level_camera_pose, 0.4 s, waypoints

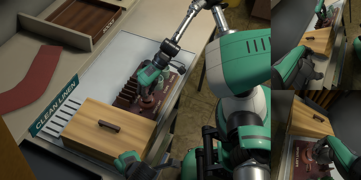R 52 966 815, -2 100 2, -83 0 -55, 6, tips 15 36 124, 24 57 125, 6 56 125, -10 43 57, -22 41 51. L -3 909 434, 1 100 0, 34 0 -94, 48, tips 15 -4 124, 15 -89 125, 6 -44 74, -10 -40 66, -22 -39 60. Base. Camera 1866, 0 76 65, 100 0 0
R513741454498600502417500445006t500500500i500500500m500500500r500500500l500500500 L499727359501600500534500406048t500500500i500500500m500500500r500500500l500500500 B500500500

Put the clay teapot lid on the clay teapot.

R513742454498600501416499445000t500507498i499496499m500497499r500500499l501500499 L499727359501600500534500406047
